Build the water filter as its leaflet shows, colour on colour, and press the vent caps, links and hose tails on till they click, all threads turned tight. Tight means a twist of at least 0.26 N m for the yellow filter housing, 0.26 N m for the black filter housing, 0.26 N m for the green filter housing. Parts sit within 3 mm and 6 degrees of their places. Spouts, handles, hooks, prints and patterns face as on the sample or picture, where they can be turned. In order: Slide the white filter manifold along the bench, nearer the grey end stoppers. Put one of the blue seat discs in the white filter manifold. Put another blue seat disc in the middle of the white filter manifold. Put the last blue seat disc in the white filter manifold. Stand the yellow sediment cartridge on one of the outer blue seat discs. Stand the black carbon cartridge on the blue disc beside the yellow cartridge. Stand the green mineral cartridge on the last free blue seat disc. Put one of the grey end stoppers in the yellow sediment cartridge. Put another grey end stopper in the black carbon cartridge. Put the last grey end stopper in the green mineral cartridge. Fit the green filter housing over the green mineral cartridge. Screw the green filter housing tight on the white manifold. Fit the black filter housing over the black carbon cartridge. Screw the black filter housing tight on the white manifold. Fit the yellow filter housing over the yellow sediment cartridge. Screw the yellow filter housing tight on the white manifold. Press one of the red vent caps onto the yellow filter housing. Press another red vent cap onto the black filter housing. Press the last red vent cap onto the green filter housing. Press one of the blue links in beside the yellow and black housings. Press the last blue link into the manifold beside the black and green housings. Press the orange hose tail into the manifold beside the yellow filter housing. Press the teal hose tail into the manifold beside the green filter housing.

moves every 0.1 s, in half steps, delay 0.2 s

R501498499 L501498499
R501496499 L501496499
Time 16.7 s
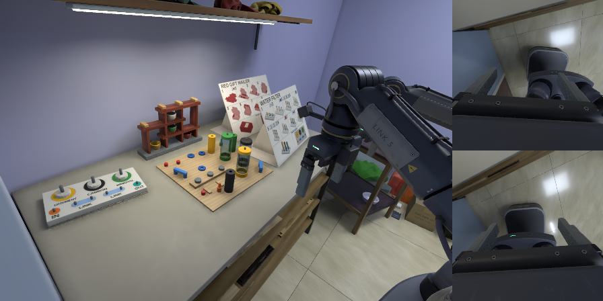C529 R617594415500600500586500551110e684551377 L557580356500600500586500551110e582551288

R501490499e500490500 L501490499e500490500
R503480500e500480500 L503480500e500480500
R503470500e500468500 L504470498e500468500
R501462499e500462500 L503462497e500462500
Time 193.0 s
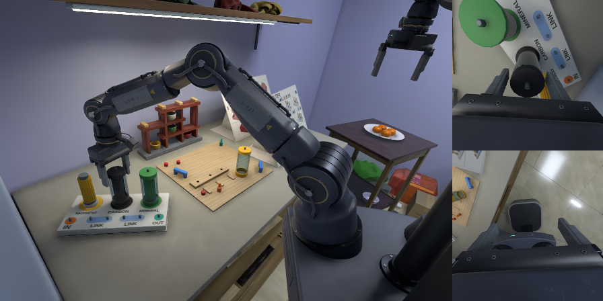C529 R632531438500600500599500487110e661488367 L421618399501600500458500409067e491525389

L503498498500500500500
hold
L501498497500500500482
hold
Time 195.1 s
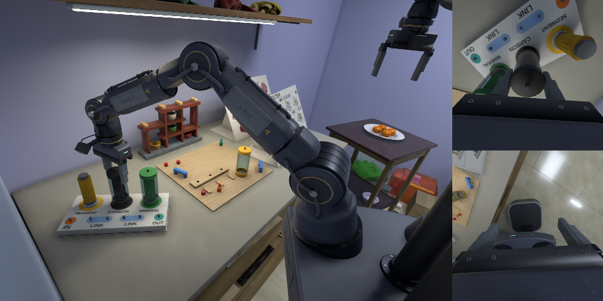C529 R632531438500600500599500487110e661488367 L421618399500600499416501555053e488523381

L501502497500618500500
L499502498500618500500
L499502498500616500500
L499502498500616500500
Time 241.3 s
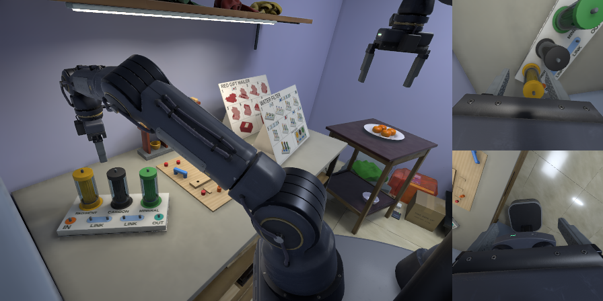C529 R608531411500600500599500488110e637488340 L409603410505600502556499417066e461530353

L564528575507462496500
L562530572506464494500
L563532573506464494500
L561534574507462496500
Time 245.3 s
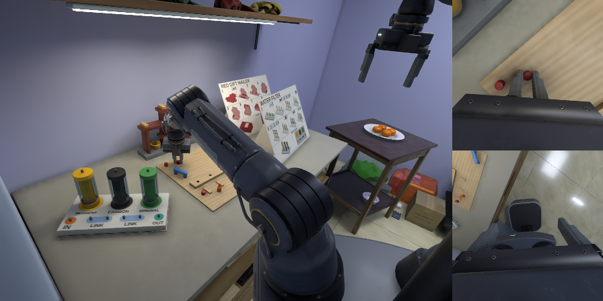C529 R608531411500600500599500488110e637488340 L456646470499597526600500504016e479550389

L482458473500498500500e482470476
L467450454500494500500
L450442435500492500500
L440438420500490500500
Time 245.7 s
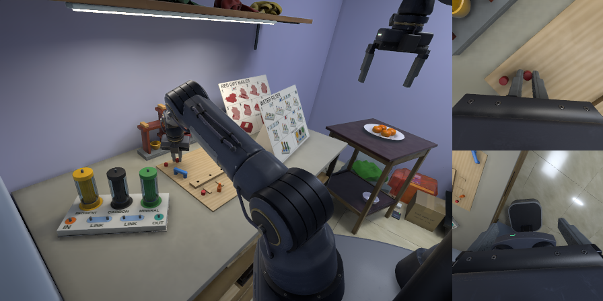C529 R608531411500600500599500488110e637488340 L453640466498597526600500505016e476544384

L431438411499490498500
L430440410499490498500
L430442410500490500500
L431442407500488500500
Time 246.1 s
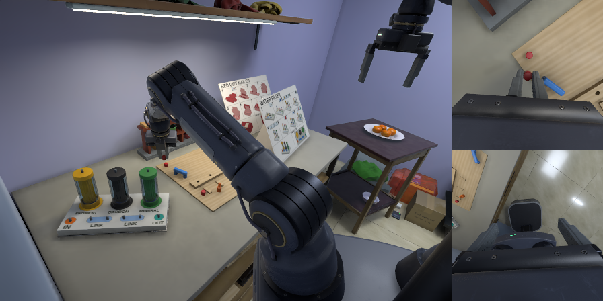C529 R608531411500600500599500488110e637488340 L442629452497597526599500511016e471534374

L432446408500490500500
L428446406498490501500
L429448408498490501500
L430450410500488500500
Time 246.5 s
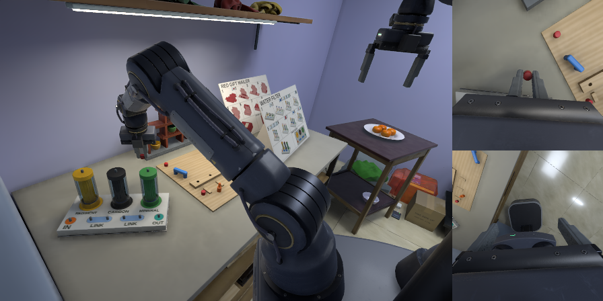C529 R608531411500600500599500488110e637488340 L425616431495597526598500520016e468522357

L429452408500488500500
L430458410500490500500
L437466417500490500500
L445476428500490500500
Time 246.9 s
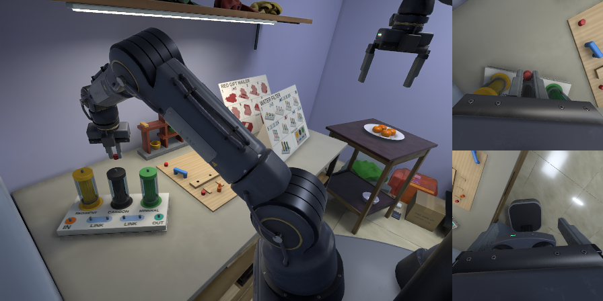C529 R608531411500600500599500488110e637488340 L412608414493597525596500527016e467518349

L456486441
L467500454500496500500
L480510470498496501500
L489514483
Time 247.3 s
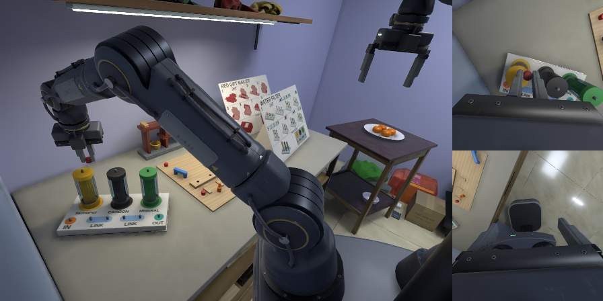C529 R608531411500600500599500488110e637488340 L399603398492597524595500532016e464518342

hold
hold
hold
L503502498502500499500
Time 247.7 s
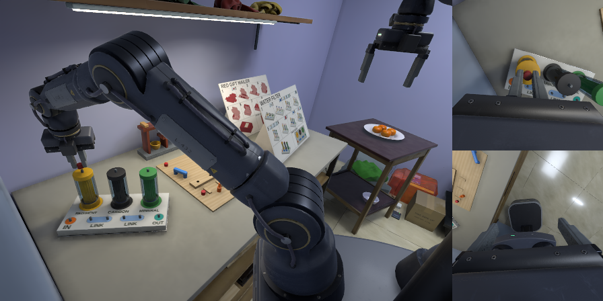C529 R608531411500600500599500488110e637488340 L396605395491597524594500534016e463520342

L505504497
L505510497
L503512498
L501520497
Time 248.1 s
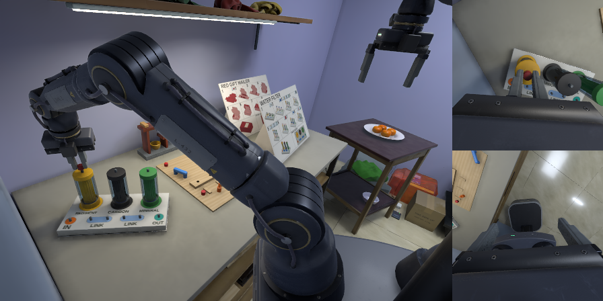C529 R608531411500600500599500488110e637488340 L397606395491597524594500534016e463520342

L501522497
L501524497
L503532498
L503538498
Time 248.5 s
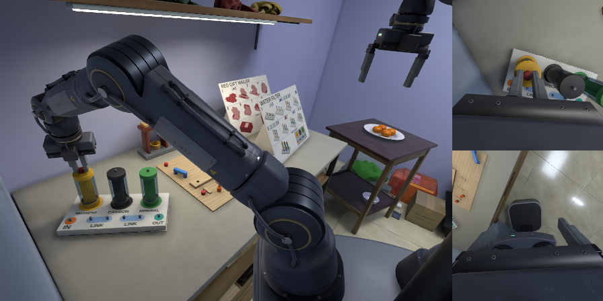C529 R608531411500600500599500488110e637488340 L397609395491597525594500534016e462521342

L502540496
L502540496
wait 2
L502532496
L502524496
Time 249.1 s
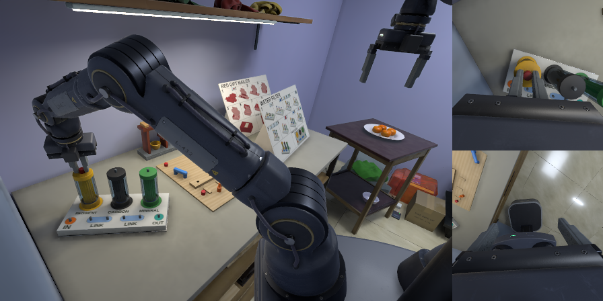C529 R609531411500600500599500488110e637488341 L397609395490596526594501534016e462521342

L503514498
L503504498
L503498498
L503494498
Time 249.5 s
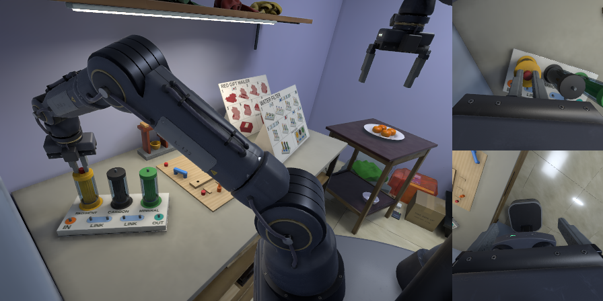C529 R608531411500600500599500488110e637489341 L397609395491596525594500534016e462521342

L503492498
hold
hold
L503492498502500499523
hold
